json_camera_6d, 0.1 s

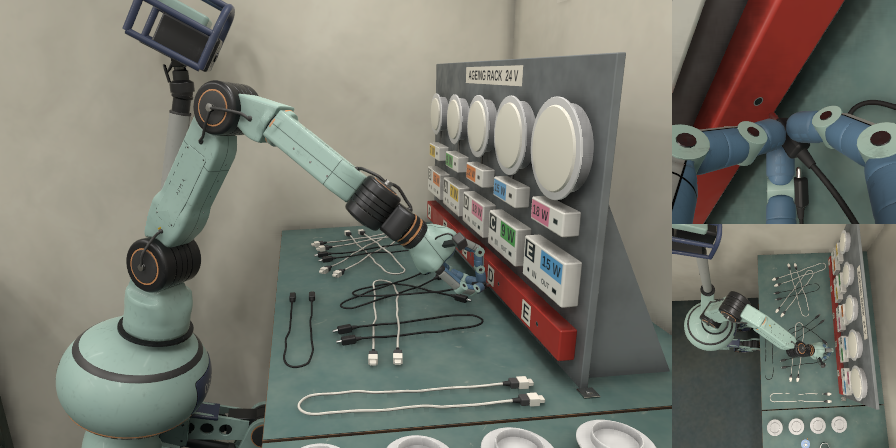R 263 108 952, 79 57 22, -61 77 18, 5, tips 0 -8 142, 12 4 144, -11 4 144. Base. Camera 1252, -4 -96 -29
{"arm": {"position": [0.263, 0.108, 0.952], "rotation": [0.065, 0.276, -0.959, -0.610, 0.771, 0.180], "gripper": 0.005, "thumb": [0.000, -0.008, 0.142], "index": [0.012, 0.004, 0.144], "middle": [-0.011, 0.004, 0.144]}, "base": [0.000, 0.000, 0.000]}

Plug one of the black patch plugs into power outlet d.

{"arm": {"position": [0.263, 0.108, 0.952], "rotation": [0.064, 0.276, -0.959, -0.609, 0.772, 0.181], "gripper": 0.002, "thumb": [0.001, -0.008, 0.142], "index": [-0.010, 0.000, 0.131], "middle": [0.010, 0.001, 0.132]}, "base": [0.000, 0.000, 0.000]}
